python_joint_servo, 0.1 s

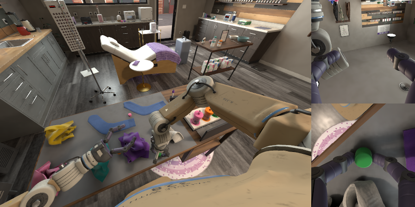R joints 75 9 -119 99 -61 -20 131, 277 -130 857, 0 0 -100, 68 73 0, 24, tips 0 -20 146, 0 21 147. L joints 37 42 -87 110 14 9 -48, 350 1 1079, 35 -94 0, 94 35 0, 70, tips 0 43 146, 0 -43 146. Torso joints 637. Base. Head -22 46. Camera 90 -29 1508, 64 -26 -72, -38 -93 0
right.servo_j([1.309, 0.163, -2.081, 1.730, -1.063, -0.347, 2.294])
right.gripper.move(0.024)
right.move_thumb(0.000, -0.020, 0.146)
right.move_index(0.000, 0.021, 0.147)
left.servo_j([0.643, 0.736, -1.514, 1.916, 0.244, 0.158, -0.831])
left.gripper.move(0.070)
left.move_thumb(0.000, 0.043, 0.146)
left.move_index(0.000, -0.043, 0.146)
torso.move(0.637)
base.move(0.000, 0.000, 0.000)
head.move(-0.385, 0.801)

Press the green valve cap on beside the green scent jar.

right.servo_j([1.310, 0.164, -2.080, 1.731, -1.064, -0.348, 2.294])
right.gripper.move(0.008)
right.move_thumb(0.000, -0.016, 0.146)
right.move_index(0.000, 0.016, 0.147)
left.move_thumb(0.000, 0.044, 0.146)
